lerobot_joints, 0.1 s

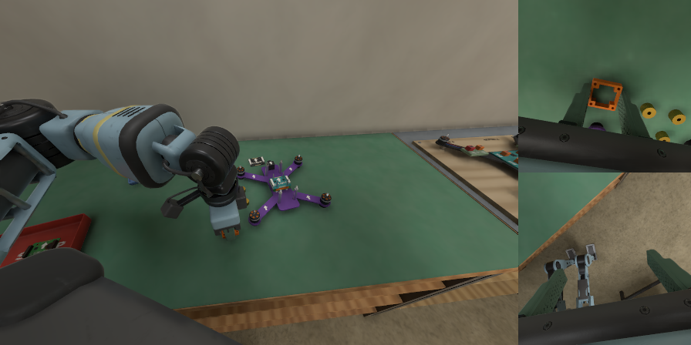R joints 27 122 30 122 128 -90 42, 365 -339 206, 0 0 -100, 0 -100 0, 110. L joints 126 45 -92 130 -87 88 31, 388 161 13, 0 -1 -100, 82 58 0, 37. Torso joints 329. Base. Head 19 44. Camera 217 27 384, 68 24 -69, 33 -95 0
{"right_j1.pos": 26.5, "right_j2.pos": 121.6, "right_j3.pos": 29.5, "right_j4.pos": 122.1, "right_j5.pos": 128.1, "right_j6.pos": -90.1, "right_j7.pos": 42.2, "right_grip.pos": 100, "left_j1.pos": 126.3, "left_j2.pos": 44.8, "left_j3.pos": -92.3, "left_j4.pos": 130.3, "left_j5.pos": -87.4, "left_j6.pos": 88.3, "left_j7.pos": 30.5, "left_grip.pos": 33, "t1.pos": 328.9, "forward.pos": 0.0, "left.pos": 0.0, "turn_left.pos": 0.0, "pan.pos": 19.0, "tilt.pos": 43.6}

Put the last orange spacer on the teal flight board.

{"right_j1.pos": 26.6, "right_j2.pos": 121.5, "right_j3.pos": 29.5, "right_j4.pos": 122.1, "right_j5.pos": 128.1, "right_j6.pos": -90.2, "right_j7.pos": 42.2, "right_grip.pos": 100, "left_j1.pos": 128.2, "left_j2.pos": 44.8, "left_j3.pos": -90.4, "left_j4.pos": 130.1, "left_j5.pos": -84.3, "left_j6.pos": 89.9, "left_j7.pos": 30.4, "left_grip.pos": 31, "t1.pos": 328.9, "forward.pos": -0.1, "left.pos": 0.0, "turn_left.pos": 0.0, "pan.pos": 19.0, "tilt.pos": 43.6}
